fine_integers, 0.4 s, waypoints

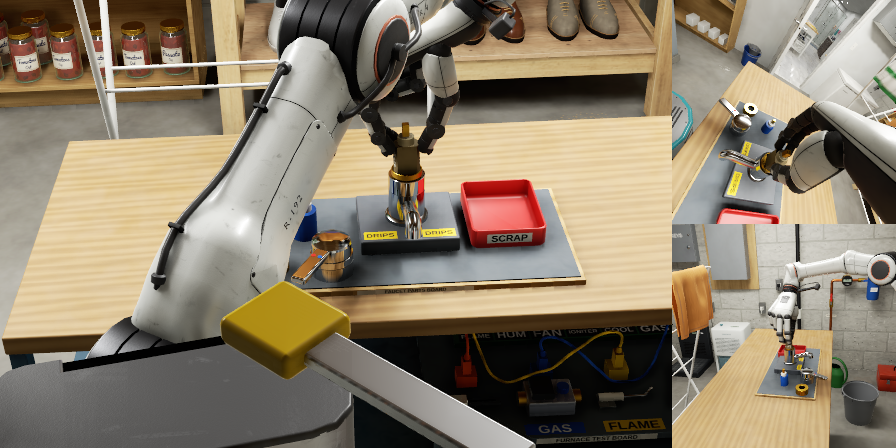R 596 -367 154, 0 1 -100, 42 91 1, 25, tips 22 43 176, 34 89 178, 9 88 177, -14 61 80, -31 59 72. Camera -642 7 858, 82 -18 -54, -24 -97 -3
59646,-36672,15387,6682,30683,109,2460,2178,4276,17608,3377,8949,17784,890,8783,17719,-1424,6093,7957,-3121,5929,7207

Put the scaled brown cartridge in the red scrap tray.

59369,-38449,18399,8798,30122,88,933,2584,7665,16414,3098,7165,17202,800,7194,17030,-1443,6132,7925,-3037,5885,7185
